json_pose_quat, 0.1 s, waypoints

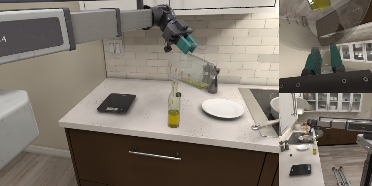R 573 -420 374, -53 -63 -56, 77 -64 0, 22. Base. Camera -173 -429 529, 88 24 -41, 25 -97 -4
{"arm": {"position": [0.573, -0.420, 0.374], "rotation": [0.198, 0.800, 0.376, -0.423], "gripper": 0.022}, "base": [0.000, 0.000, 0.000]}

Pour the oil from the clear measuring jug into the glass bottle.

{"arm": {"position": [0.576, -0.418, 0.377], "rotation": [0.201, 0.798, 0.374, -0.429], "gripper": 0.000}}
